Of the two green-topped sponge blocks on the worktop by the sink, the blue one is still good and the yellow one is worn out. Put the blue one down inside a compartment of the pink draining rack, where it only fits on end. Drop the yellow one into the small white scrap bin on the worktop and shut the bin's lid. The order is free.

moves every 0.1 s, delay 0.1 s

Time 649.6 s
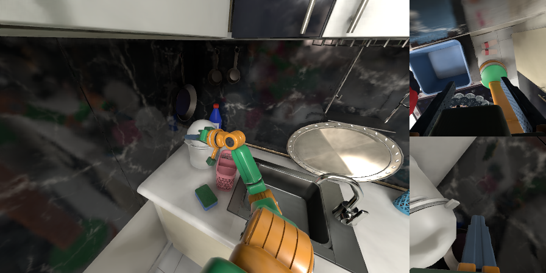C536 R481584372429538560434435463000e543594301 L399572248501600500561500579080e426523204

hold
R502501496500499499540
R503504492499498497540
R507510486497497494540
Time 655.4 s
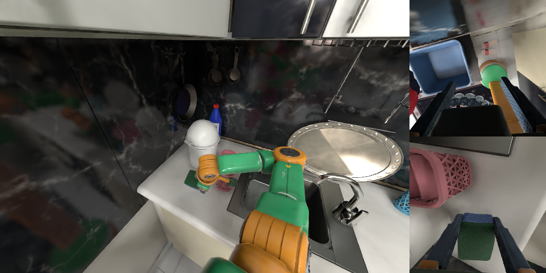C536 R502621341500590544464542416052e554564311 L399572248500600500561500579080e426523204

R506478520512480486500
R507478519511480485500
R508477519511481484500
R509476519510482484500
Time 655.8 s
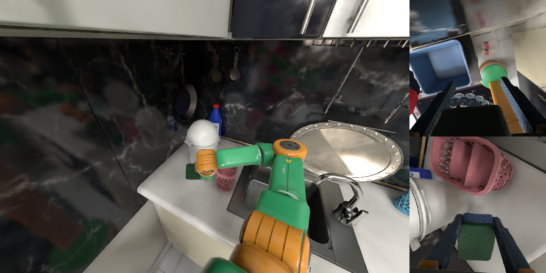C536 R504611350504581559502559419052e553559312 L399572248501600500561500579080e426523204

R510476518510482483500
R511477516510483481500
R512478515510484480500
R512479514509484479500
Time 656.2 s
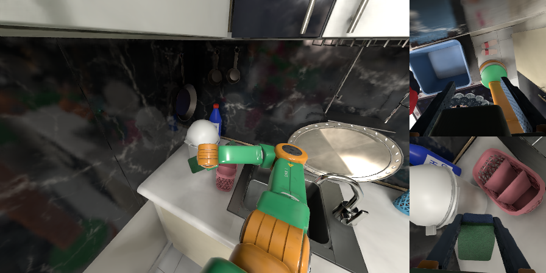C536 R507601358507571570540563433052e554562311 L399572248501600500561500579080e426523204

R513481513508485479500
R515483512508487478500
R516485510508488477500
R518487508507490476500
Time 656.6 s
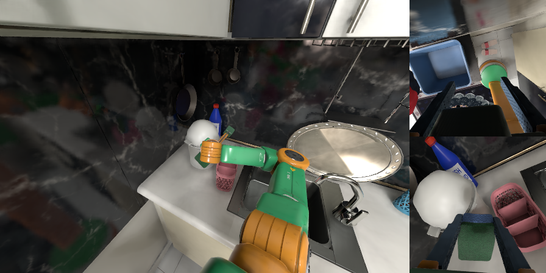C536 R512593364513559579572550451052e555565310 L399572248501600500561499579080e426523204

R520489507507491475500
R523492505507493475500
R526495503507495475500
R526497501507496478500
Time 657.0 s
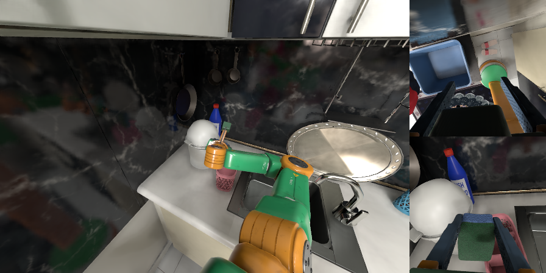C536 R520589368522545586591522465052e557569308 L399572248501600500561499579080e426523204

R523498499507497482500
R517499497505498487500
R512500497503499492500
R507500498502500496500
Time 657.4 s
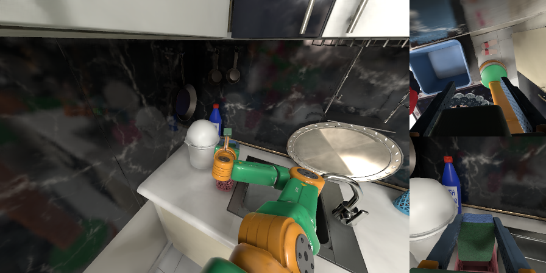C536 R528588368527532591596502470052e562573301 L399572248501600500561500579080e425523204

hold
hold
R500502499500501501500
R500506499500501502500
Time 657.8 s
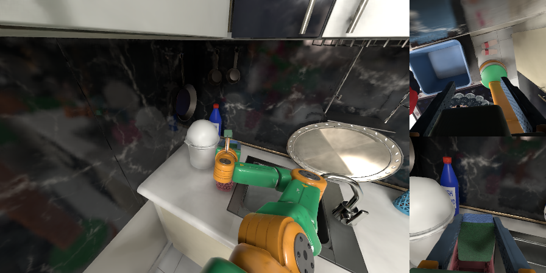C536 R529589368528530591595500470052e563573300 L399572248501600500561500579080e425523204

R501512499499500502500
R501517499499500502500
R501520498
R500521496
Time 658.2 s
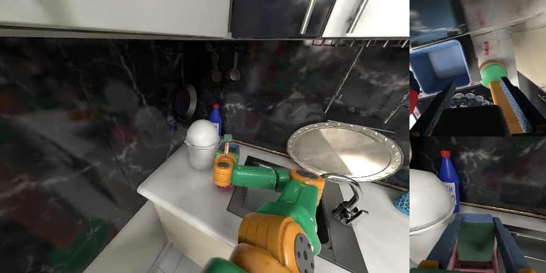C536 R529595369528531591595502469052e563574301 L399572248501600500561500579080e425523204

R500522495
R500522496
R500521496499500501500
R500519496
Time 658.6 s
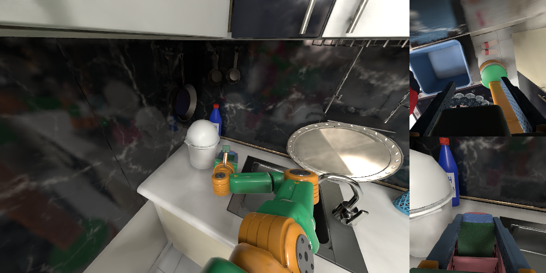C536 R529605368528531591595502469052e561574302 L399572248501600500561500579080e425523204

R500513497
R501508498
hold
hold
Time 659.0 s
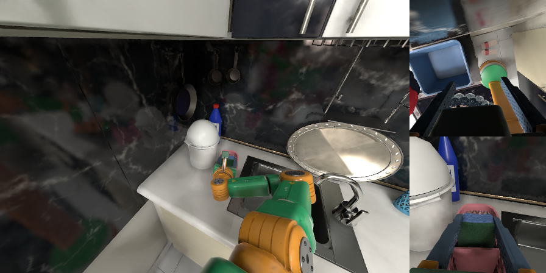C536 R529610367528532591595503469052e560575302 L399572248501600500561500579080e425523204

hold
R501500498
R501500498500500500522
hold
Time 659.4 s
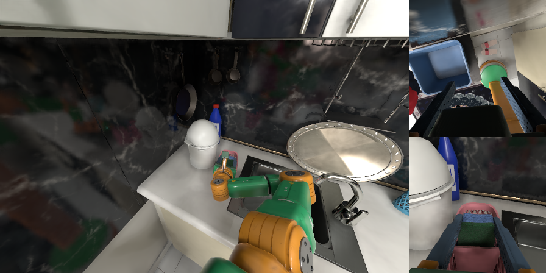C536 R529610367528532590595503469052e560576302 L399572248501600500561500579080e425523204

hold
hold
hold
hold
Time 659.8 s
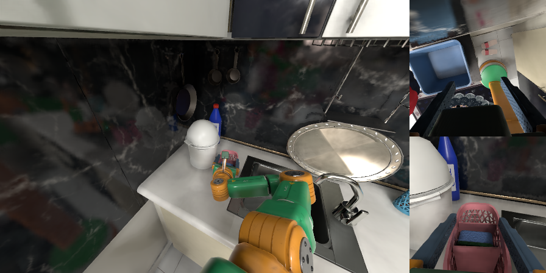C536 R529610367528532590595503469074e560576302 L399572248501600500561500579080e425523204

hold
R502499498
R503498498
hold
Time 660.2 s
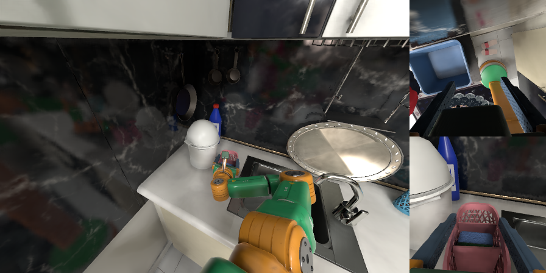C536 R529610367528532590595503469074e560576302 L399572248501600500561500579080e425523204

hold
hold
R501495497500500500506
R500489494
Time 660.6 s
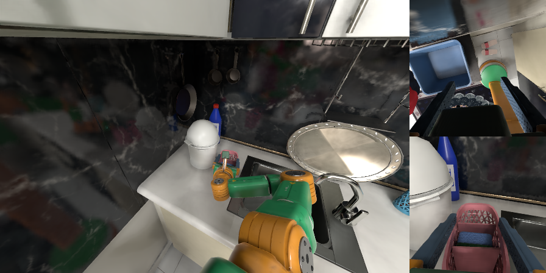C536 R529610367528532590595503469074e560575302 L399572248501600500561500579080e425523204

R500481491
R500473489
R499467488
R499466488
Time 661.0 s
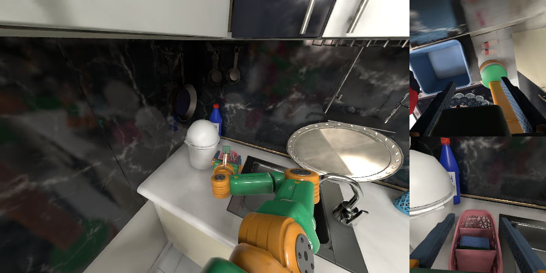C536 R528600363528533590595503469080e562573302 L399572248501600500561500579080e425523204

R500473490
R500482494
R501490497
hold
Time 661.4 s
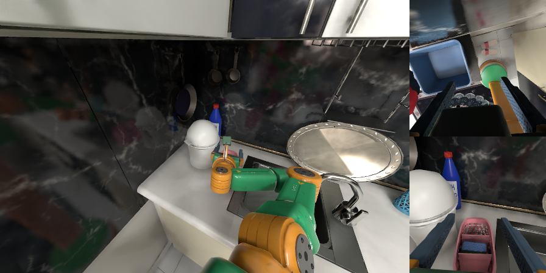C536 R527590360528533590595503469080e562573302 L399572248501600500561500579080e425523204

hold
R501500498
R501500498
hold
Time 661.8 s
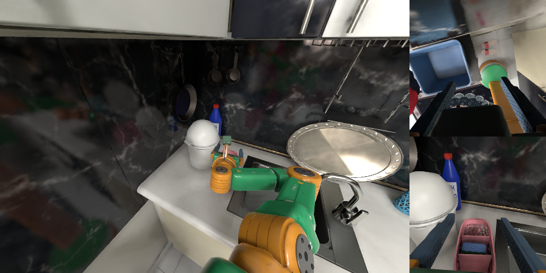C536 R527590360528532590595503469080e562573302 L399572248501600500561500579080e425523204

hold
hold
hold
hold
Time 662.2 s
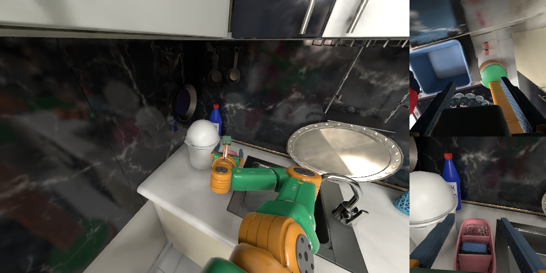C536 R527590360528532590595503469080e562573302 L399572248501600500561500579080e425523204

hold
hold
hold
hold
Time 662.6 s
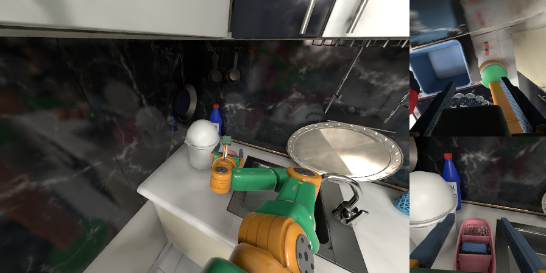C536 R527590360528532590595503469080e562573302 L399572248501600500561500579080e425523204

done
